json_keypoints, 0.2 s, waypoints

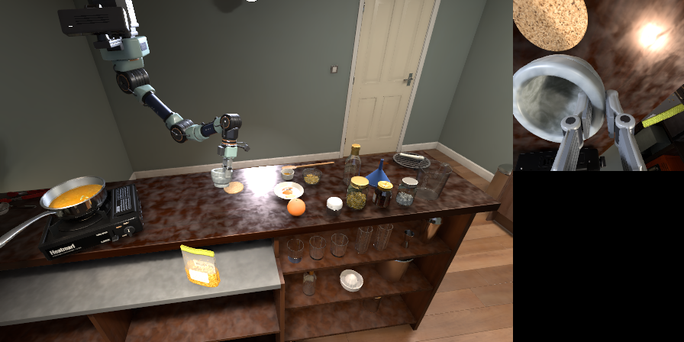R 389 414 1177, 24 -19 -95, 87 47 12, 15. Base. Camera 1388 464 1786, -85 7 -52, 12 99 -5
{"arm": {"points": [360.7, 437.4, 1291.2, 373.8, 405.9, 1174.9, 404.2, 422.3, 1179.1]}, "base": [0.0, 0.0, 0.000]}

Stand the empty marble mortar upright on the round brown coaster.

{"arm": {"points": [363.0, 452.2, 1290.9, 368.9, 429.7, 1172.7, 385.8, 440.4, 1173.2]}, "base": [0.0, 0.2, 0.000]}
